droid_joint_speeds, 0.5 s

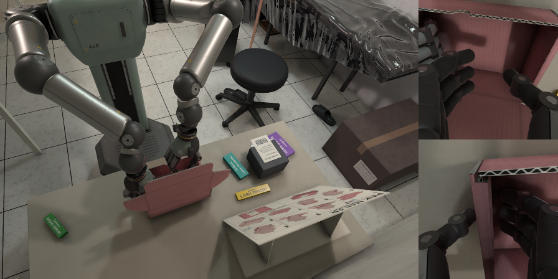R joints 102 -2 -128 58 -63 30 63, 647 -40 25, 0 -1 -100, 0 100 -1, 27, tips 0 -24 144, 23 24 146, 0 22 145, -23 22 146. L joints 114 24 -123 89 -53 16 66, 645 113 110, 20 -17 -96, 3 99 -17, 36, tips 0 28 145, 23 -25 147, 0 -25 147, -23 -25 147. Torso joints 657. Base. Camera 1057 -25 898, -51 28 -81, 39 92 7

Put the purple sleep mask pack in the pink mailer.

[0.06, 0.01, 0.03, 0.03, -0.05, 0.03, -0.01, 0.74, 0.000, 0.000, 0.002, 0.000, 0.000, 0.000, 0.000, 0.003, 0.001, 0.000, 0.002, 0.000, 0.00, 0.00, 0.00, 0.01, 0.00, 0.00, 0.00, 0.73, 0.000, 0.000, 0.000, 0.000, 0.000, 0.000, 0.000, 0.000, 0.000, 0.000, 0.000, 0.000, 0.000, 0.000, 0.000, 0.000]
